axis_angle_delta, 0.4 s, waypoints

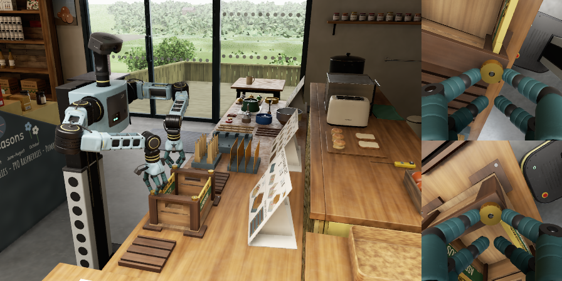R 409 -271 952, 4 7 -100, -86 51 0, 21, tips 18 -19 131, 19 18 130, -19 10 128, -19 -11 128. L 399 -7 952, -3 8 -100, -95 -30 1, 21, tips 18 18 131, 19 -19 131, -19 -11 129, -19 11 129. Base. Camera 949 -1545 1676, -22 91 -35, 97 24 0

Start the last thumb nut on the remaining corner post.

right position: 1.0 -1.7 -0.1; rotation: 0.00 0.00 -1.00 62.0; gripper: 0.6; thumb: 0.0 0.6 -0.2; index: 0.0 -0.8 -0.3; middle: 0.0 -0.1 0.0; ring: 0.0 0.1 0.0
left position: 2.1 -0.5 -0.1; rotation: 0.00 0.00 -1.00 62.1; gripper: 0.6; thumb: 0.0 -0.5 -0.1; index: 0.0 0.7 -0.2; middle: 0.0 0.1 -0.1; ring: 0.0 -0.1 -0.1
base: 0.0 0.0 0.0
